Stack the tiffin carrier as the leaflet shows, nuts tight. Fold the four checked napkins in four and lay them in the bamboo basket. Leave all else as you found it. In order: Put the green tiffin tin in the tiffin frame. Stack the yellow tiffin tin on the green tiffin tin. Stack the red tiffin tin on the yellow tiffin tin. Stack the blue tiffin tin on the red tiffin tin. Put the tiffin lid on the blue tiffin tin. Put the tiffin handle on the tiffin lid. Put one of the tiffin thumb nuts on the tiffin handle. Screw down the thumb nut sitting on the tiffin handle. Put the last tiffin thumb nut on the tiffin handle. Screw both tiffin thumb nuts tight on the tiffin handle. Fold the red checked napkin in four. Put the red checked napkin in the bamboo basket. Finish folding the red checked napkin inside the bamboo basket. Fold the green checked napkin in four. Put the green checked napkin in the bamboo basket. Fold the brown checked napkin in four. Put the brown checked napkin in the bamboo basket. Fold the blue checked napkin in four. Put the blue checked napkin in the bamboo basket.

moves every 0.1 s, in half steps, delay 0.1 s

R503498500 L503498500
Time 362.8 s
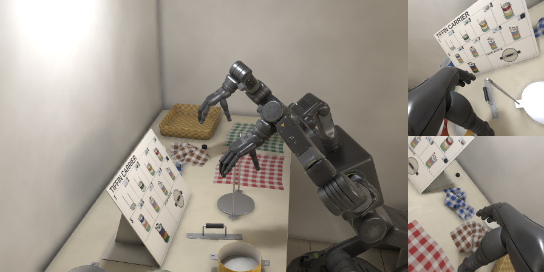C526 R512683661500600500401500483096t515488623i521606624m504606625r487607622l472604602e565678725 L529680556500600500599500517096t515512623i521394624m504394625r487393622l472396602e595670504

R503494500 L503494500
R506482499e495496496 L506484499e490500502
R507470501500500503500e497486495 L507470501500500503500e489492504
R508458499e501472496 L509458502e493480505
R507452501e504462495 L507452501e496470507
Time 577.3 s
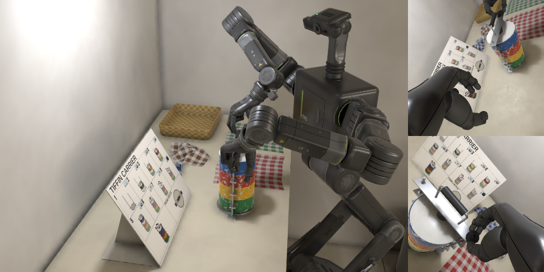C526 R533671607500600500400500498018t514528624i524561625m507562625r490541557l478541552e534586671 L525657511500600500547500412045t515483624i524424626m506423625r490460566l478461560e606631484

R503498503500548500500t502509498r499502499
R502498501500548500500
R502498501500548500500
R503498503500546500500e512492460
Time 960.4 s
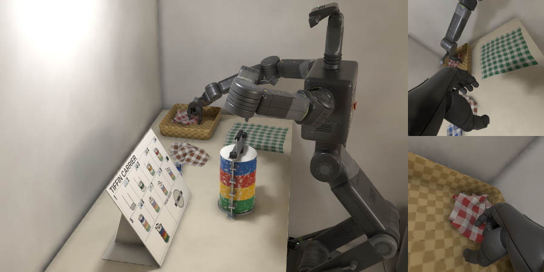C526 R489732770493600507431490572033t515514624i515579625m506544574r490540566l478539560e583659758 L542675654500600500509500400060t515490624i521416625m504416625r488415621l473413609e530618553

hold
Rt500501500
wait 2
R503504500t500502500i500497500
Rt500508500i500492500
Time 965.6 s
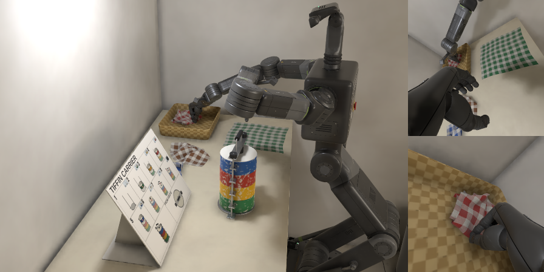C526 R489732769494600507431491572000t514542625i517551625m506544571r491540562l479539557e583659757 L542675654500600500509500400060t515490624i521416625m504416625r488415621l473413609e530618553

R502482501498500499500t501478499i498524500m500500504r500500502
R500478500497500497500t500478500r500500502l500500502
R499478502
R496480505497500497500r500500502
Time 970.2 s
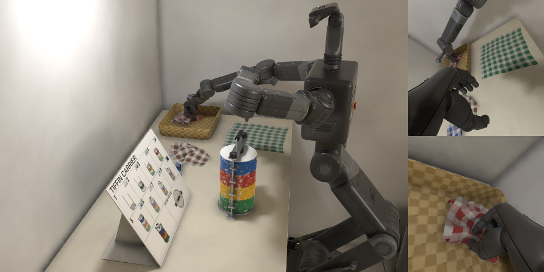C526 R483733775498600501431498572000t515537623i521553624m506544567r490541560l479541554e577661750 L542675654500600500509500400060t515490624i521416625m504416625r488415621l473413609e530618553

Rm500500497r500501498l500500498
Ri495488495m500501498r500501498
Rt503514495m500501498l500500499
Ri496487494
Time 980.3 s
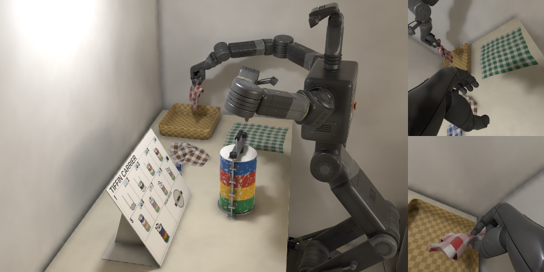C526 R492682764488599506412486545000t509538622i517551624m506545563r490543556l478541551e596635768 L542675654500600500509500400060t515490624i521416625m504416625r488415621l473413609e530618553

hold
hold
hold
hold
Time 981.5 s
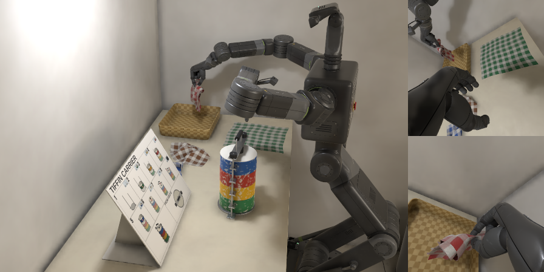C526 R492682764488599506412486545000t509538622i517551624m506545563r490543556l478541551e596635768 L542675654500600500509500400060t515490624i521416625m504416625r488415621l473413609e530618553

hold
hold
hold
hold
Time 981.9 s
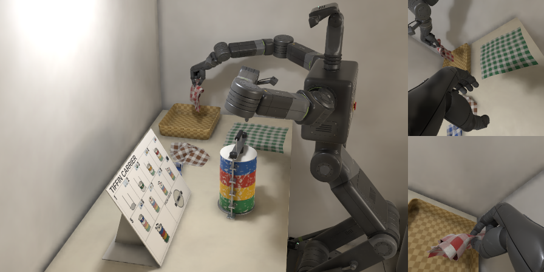C526 R492682764488599506412486545000t509538622i517551624m506545563r490543556l478541551e596635768 L542675654500600500509500400060t515490624i521416625m504416625r488415621l473413609e530618553

hold
hold
hold
hold
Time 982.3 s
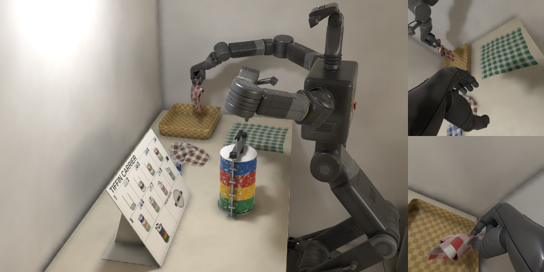C526 R492682764488599506412486545000t509538622i517551624m506545563r490543556l478541551e596635768 L542675654500600500509500400060t515490624i521416625m504416625r488415621l473413609e530618553

R491498508500502503500
R479500516503506505500
R466504526506510508500
R459508531507512511500
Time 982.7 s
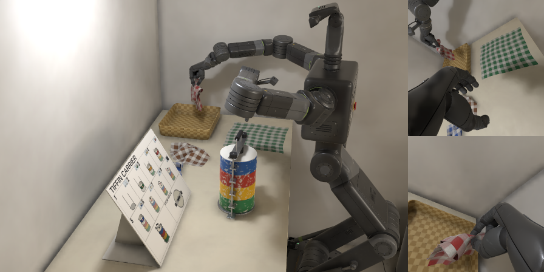C526 R489682766486599508413484547000t509538622i517551624m506545563r490543556l478541551e594636767 L542675654500600500509500400060t515490624i521416625m504416625r488415621l473413609e530618553

R456514531507514511500
R459518531507514511500
R462520528507514511500e468516476
R464522525507514511500e465512474
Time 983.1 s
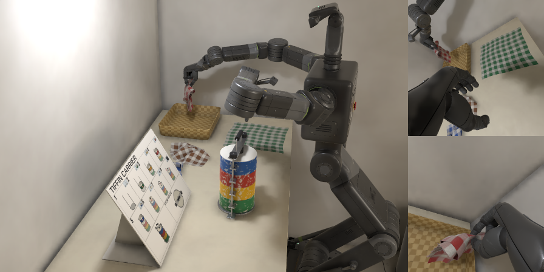C526 R480685772480597513419476554000t509538622i517551624m506545563r490543556l478541551e587639763 L542675654500600500509500400060t515490624i521416625m504416625r488415621l473413609e530618553

R465522521507512511500
R468528517506510508500
R470534517505508507500
R472538516503506505500
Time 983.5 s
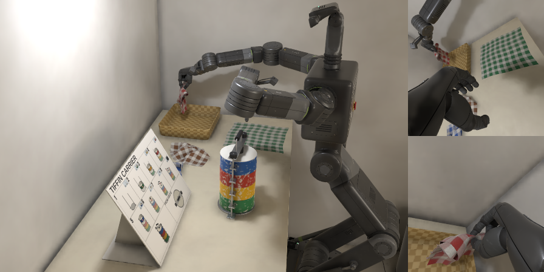C526 R473690777476595519425469559000t509538622i517551624m506545563r490543556l478541551e581643757 L542675654500600500509500400060t515490624i521416625m504416625r488415621l473413609e530618553

R474544513503504505500
R477548509
R484540507503502503500
R491530505
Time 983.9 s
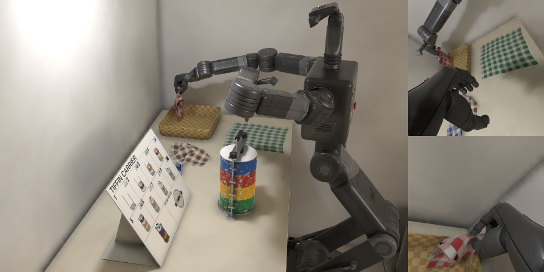C526 R467700780474594521427467560000t509538622i517551624m506545563r490543556l478541551e576650751 L542675654500600500509500400060t515490624i521416625m504416625r488415621l473413609e530618553

R496514502502502501500
R500506500
R504504498
R507512498
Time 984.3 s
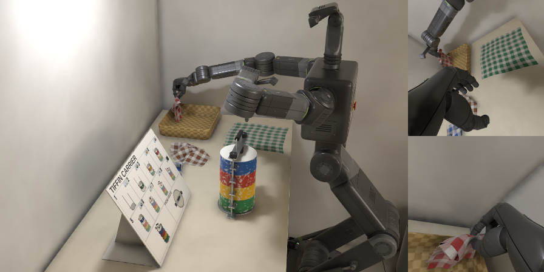C526 R466703780474594522428466560000t509538622i517551624m506545563r490543556l478541551e574651750 L542675654500600500509500400060t515490624i521416625m504416625r488415621l473413609e530618553

R513520497
R515524497
R521524496
R525520495
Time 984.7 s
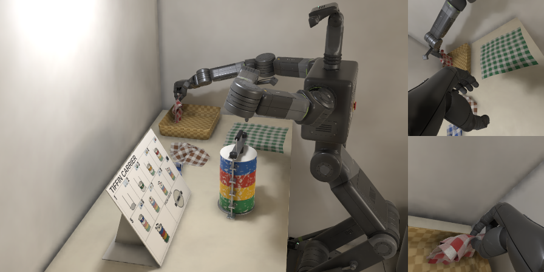C526 R468707779474594522428466560000t509538622i517551624m506545563r490543556l478541551e576653752 L542675654500600500509500400060t515490624i521416625m504416625r488415621l473413609e530618553

R531518494e524500525
R532516493e524498525
R531516494e524500522
R531516494e520504519
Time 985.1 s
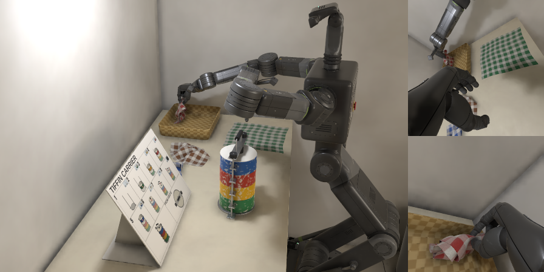C526 R473711778474594522428466560000t509538622i517551624m506545563r490543556l478541551e581654757 L542675654500600500509500400060t515490624i521416625m504416625r488415621l473413609e530618553

R529520493498500499500
R531520494
R529520493
R528518494498500499500
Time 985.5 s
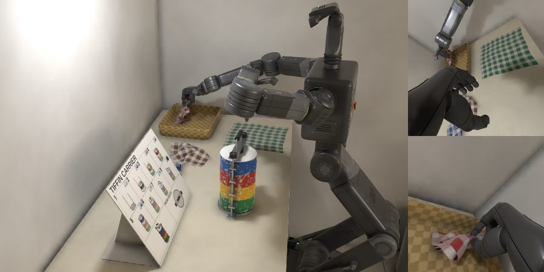C526 R479715777474594522428466561000t509538622i517551624m506545563r490543556l478541551e585655760 L542675654500600500509500400060t515490624i521416625m504416625r488415621l473413609e530618553

R526518493
R528520494
R526522493498500499500
R527522496
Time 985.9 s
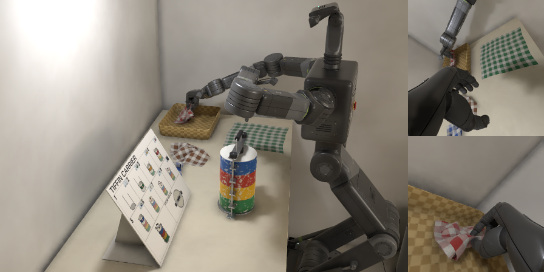C526 R484720776475594521428467561000t509538622i517551624m506545563r490543556l478541551e589657763 L542675654500600500509500400060t515490624i521416625m504416625r488415621l473413609e530618553

R525522495497500497500
R525522495
R523524493498500496500
R522522495e509502505
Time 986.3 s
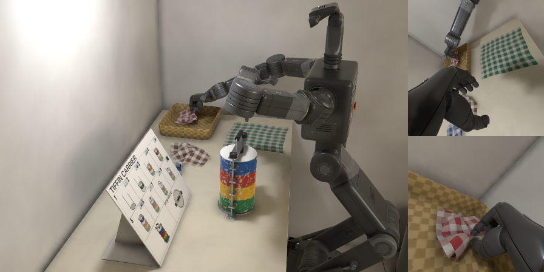C526 R489725775476595520427469561000t509538622i517551624m506545563r490543556l478541551e592659764 L542675654500600500509500400060t515490624i521416625m504416625r488415621l473413609e530618553

R519518495
R514512496498500499500
R507506498
hold
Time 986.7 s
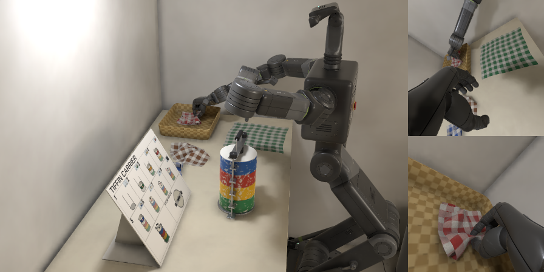C526 R492728774478596519427471562000t509538622i517551624m506545563r490543556l478541551e593659765 L542675654500600500509500400060t515490624i521416625m504416625r488415621l473413609e530618553

hold
hold
Rt507514495i502487494m500500501r500500501
Rt506499500i500503500m500501503r500499502l500500502
Rt506482502i499521502m500499506r500499505l501497505
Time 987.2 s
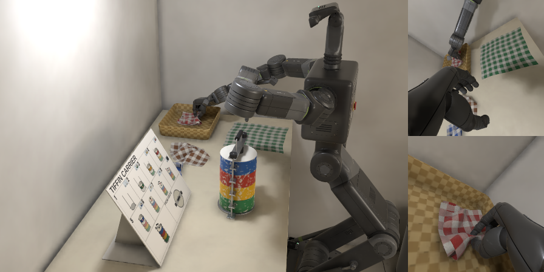C526 R492729774478596519427471562000t510538623i517552624m506545564r490543557l478541552e593659765 L542675654500600500509500400060t515490624i521416625m504416625r488415621l473413609e530618553

Rt505476502i498527501m500498509r500498505l501498505
Rt502478501i498526500l500499503
Rt500489500i499512500m500500505r500500502l500500502
Rm500500503r500500502l500500502
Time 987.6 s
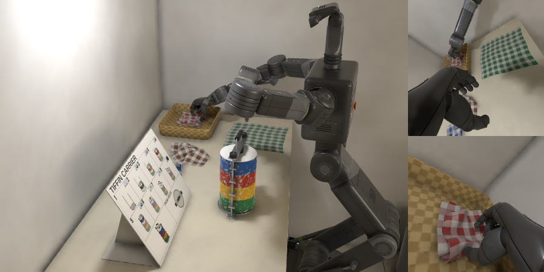C526 R492729774478596519427471562032t515515624i515580625m506543573r490541562l478539556e593659765 L542675654500600500509500400060t515490624i521416625m504416625r488415621l473413609e530618553

hold
Rr500500502l501500502
Rr500500502
hold
Rr500499501l500500501
Rr500499501
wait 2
R503488500500498500500
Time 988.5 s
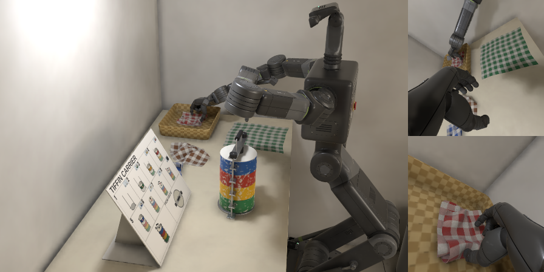C526 R492729774478596519427471562032t515514624i515580626m506543575r490540566l479539560e593659765 L542675654500600500509500400060t515490624i521416625m504416625r488415621l473413609e530618553

R503478500498496499500
R504466498497496497500
R503460497497494495500
R504456495495492493500
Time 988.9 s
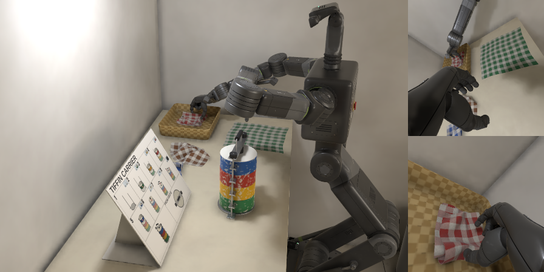C526 R492724774479596517425473560032t515514624i515580626m506543575r490540566l479539560e594656766 L542675654500600500509500400060t515490624i521416625m504416625r488415621l473413609e530618553

R502454494495490493500
R502456491494488492500
R501456486495488491500e503464505
R502458481495488491500e500466503
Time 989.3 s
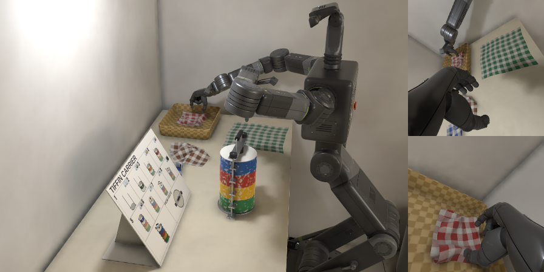C526 R493715772483598511419480555032t515514624i515580626m506543575r490540566l479539560e595650768 L542675654500600500509500400060t515490624i521416625m504416625r488415621l473413609e530618553

R502462478495488491500e499470502
R501468483495490493500
R500478487497492495500
R501486493
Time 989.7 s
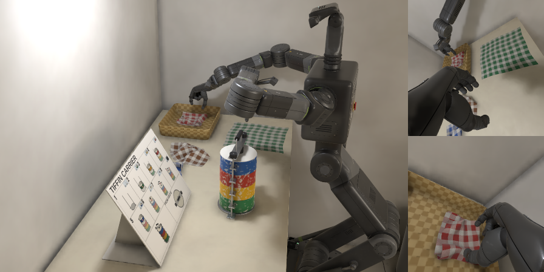C526 R493710769487599508415485550032t515514624i515580626m506543575r490540566l479539560e595646768 L542675654500600500509500400060t515490624i521416625m504416625r488415621l473413609e530618553

R501492496
hold
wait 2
B497500499
B489499496
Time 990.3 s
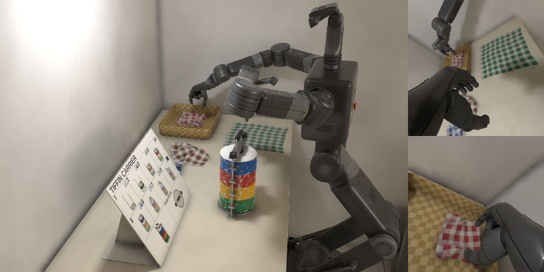C526 R493709768488599507414486549032t515514624i515580626m506543575r490540566l479539560e595645768 L542675654500600500509500400060t515490624i521416625m504416625r488415621l473413609e530618553

B477498493
B464497489
B453496485
B444495482
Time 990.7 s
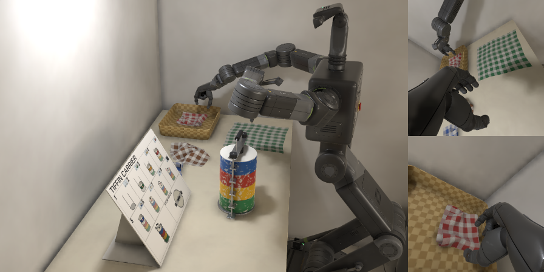C526 R506709768488599508415486552032t515514624i515580626m506543575r490540566l479539560e613645765 L552675653501600500507500400060t515490624i521416625m504416625r488415621l473413609e540618552

B439495481
B435495480
B434495479
B436495479
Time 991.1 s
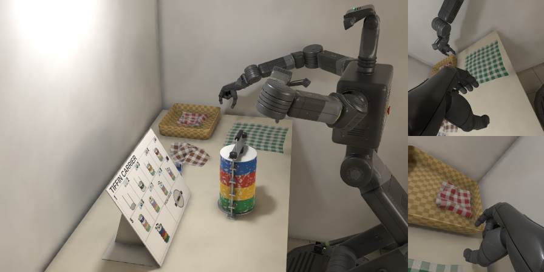C526 R539709767488599508419486556032t515514624i515580626m506543575r490540566l479539560e645645757 L579675649500600500501500400060t515490624i521416625m504416625r488415621l473413609e561618549

B440495481
B447496483
B455496486
B466497489
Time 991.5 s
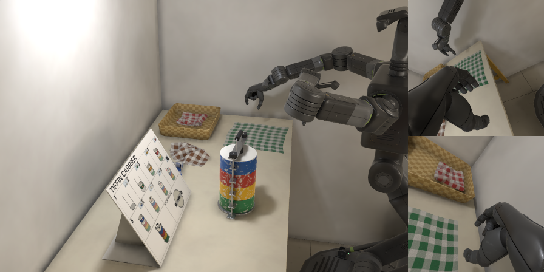C526 R570709763489599509422486561032t515514624i515580626m506543575r490540566l479539560e673645748 L603675644500600500495500400060t515490624i521416625m504416625r488415621l473413609e578618545

B478498493
B490499497
hold
hold
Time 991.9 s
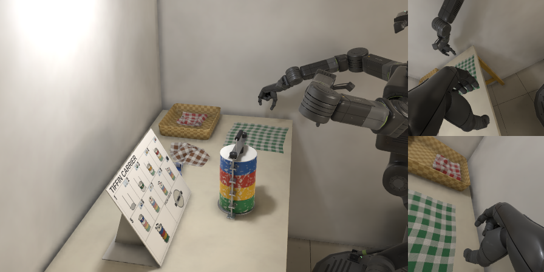C526 R580708762489599509423485562032t515514624i515580626m506543575r490540566l479539560e680645746 L611674641500600500494500400060t515490624i521416625m504416625r488415621l473413609e582618544

hold
hold
hold
hold
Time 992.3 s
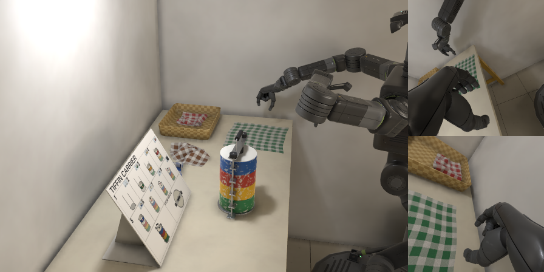C526 R578709762489599509423486562032t515514624i515580626m506543575r490540566l479539560e680645746 L609675642500600500494500400060t515490624i521416625m504416625r488415621l473413609e582618544

hold
hold
hold
hold
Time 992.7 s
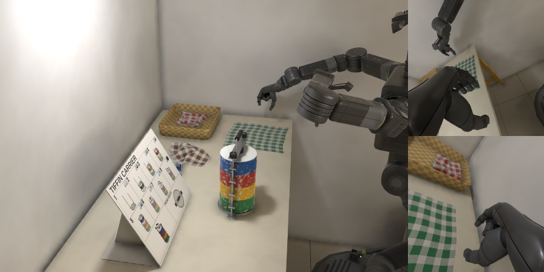C526 R578709762489599509423486562032t515514624i515580626m506543575r490540566l479539560e680645746 L610675642500600500494500400060t515490624i521416625m504416625r488415621l473413609e582618544

hold
Lt500502500i499497500m500504499r500501500
Lt500509501i498490501m500521490r500514497l500506501
Lt500515500i496487500m501535473r501532483l503528497
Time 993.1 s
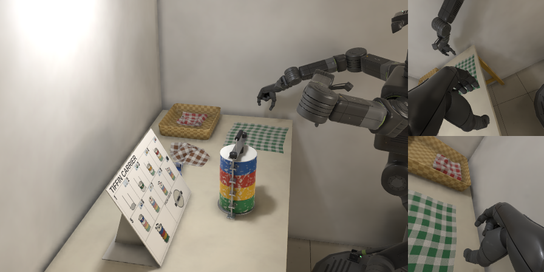C526 R579709762489599509423486562032t515514624i515580626m506543575r490540566l479539560e680645746 L610675642500600500494500400060t515491624i521414625m504418625r488415621l473413609e582618544

Lt501514500i495483498m502534458r502542460l506547476
Lt500514498m501520464r502529453l506541455
Li498492498r501512465l503520458
Lm501502493r501502485l500502476
